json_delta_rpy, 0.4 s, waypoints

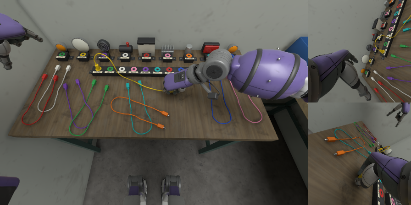R 450 -74 22, 23 -1 -97, 3 100 0, 3, tips 15 33 123, 16 59 124, 6 45 64, -10 43 57. L 464 383 222, 26 40 -88, -90 44 -7, 72, tips 15 12 123, 15 -105 124, 6 -44 75, -10 -40 67. Base. Head 0 62. Camera 155 0 482, 47 0 -88, 0 -100 0

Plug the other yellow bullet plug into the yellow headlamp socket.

{"right": {"position": {"x": -20.2, "y": 8.3, "z": 0.3}, "rotation": {"roll": 0.0, "pitch": -2.6, "yaw": 0.0}, "grip": 0.00, "thumb": {"thumb_x": 0.4, "thumb_y": 2.5, "thumb_z": -0.4}, "index": {"index_x": 0.1, "index_y": -1.5, "index_z": -0.5}, "middle": {"middle_x": 0.1, "middle_y": 0.0, "middle_z": -0.9}, "ring": {"ring_x": 0.0, "ring_y": 0.0, "ring_z": -0.1}}, "left": {"position": {"x": 0.0, "y": 0.1, "z": 0.0}, "thumb": {"thumb_x": -0.1, "thumb_y": -0.3, "thumb_z": 0.1}, "index": {"index_x": -0.1, "index_y": -0.3, "index_z": 0.5}, "middle": {"middle_x": 0.4, "middle_y": 0.4, "middle_z": 0.4}, "ring": {"ring_x": -0.2, "ring_y": 0.5, "ring_z": 0.6}}, "base": {"forward": -0.1, "left": 0.0, "turn_left": 0.0}}
